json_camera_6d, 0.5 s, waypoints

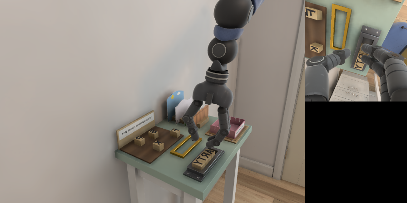R 155 110 656, -11 94 33, 89 25 -39, 24, tips 0 -24 176, 15 21 177, -15 24 178. Camera 409, -5 -93 -36
{"arm": {"position": [0.155, 0.110, 0.656], "rotation": [0.450, -0.250, 0.858, 0.886, 0.247, -0.393], "gripper": 0.024, "thumb": [0.000, -0.024, 0.176], "index": [0.015, 0.021, 0.177], "middle": [-0.015, 0.024, 0.178]}}

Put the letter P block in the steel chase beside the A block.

{"arm": {"position": [0.072, 0.090, 0.684], "rotation": [0.855, 0.136, 0.501, 0.337, 0.589, -0.734], "gripper": 0.024, "thumb": [0.000, -0.024, 0.176], "index": [0.015, 0.022, 0.178], "middle": [-0.015, 0.023, 0.178]}}
